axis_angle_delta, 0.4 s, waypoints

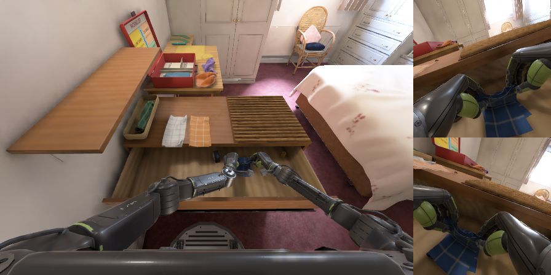R 512 -268 589, 29 38 -88, 95 1 32, 0, tips 15 40 123, 21 55 125, 4 56 125, -13 55 121, -28 52 109. L 511 -180 586, 30 -37 -88, -95 0 -32, 0, tips 16 -43 122, 22 -57 125, 4 -57 124, -12 -52 122, -27 -54 109. Base. Head 0 50. Camera 99 -3 1308, 64 0 -77, 0 -100 0

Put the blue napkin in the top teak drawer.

right position: -1.1 0.2 -1.4; rotation: -0.04 1.00 -0.01 5.6; gripper: 0.0; thumb: 0.0 0.6 -0.2; index: 0.0 -0.5 -0.2; middle: 0.0 -0.2 -0.1; ring: 0.0 0.0 0.0; little: 0.0 0.0 0.0
left position: -1.1 0.1 -1.2; rotation: -0.08 1.00 0.01 5.8; thumb: 0.2 -1.5 -0.6; index: -0.1 1.0 -0.4; middle: 0.0 0.5 -0.2; ring: 0.0 0.0 0.0; little: 0.0 0.0 0.0
head: -0.1 0.0
